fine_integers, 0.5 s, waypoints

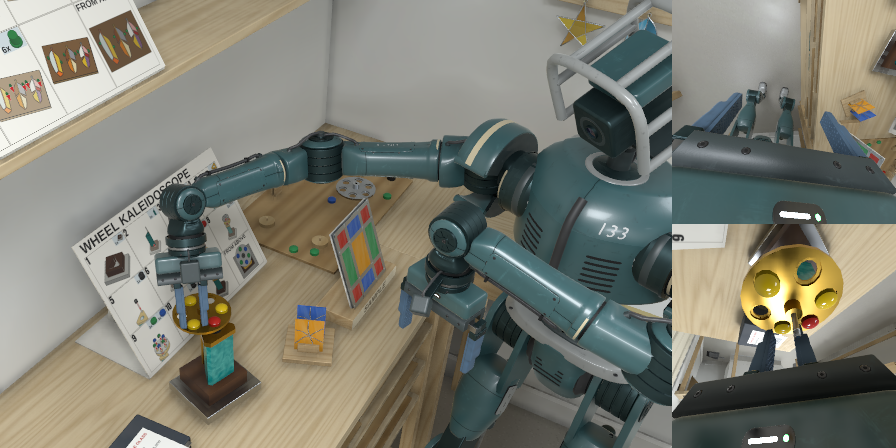R 581 -422 199, 21 38 -90, -87 49 0, 25. L 415 -31 339, 0 0 -100, 0 -100 0, 110. Base. Camera 1119 415 1145, -58 -55 -60, -72 69 6
58140,-42178,19869,-13868,23580,3125,2548,41523,-3115,33871,-31415,6,-6,11000,0,0,0

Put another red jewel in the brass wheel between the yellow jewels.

55690,-43759,24582,-14160,23735,2991,3225,41513,-3135,33889,-31416,6,-6,11000,-2,-2,-1
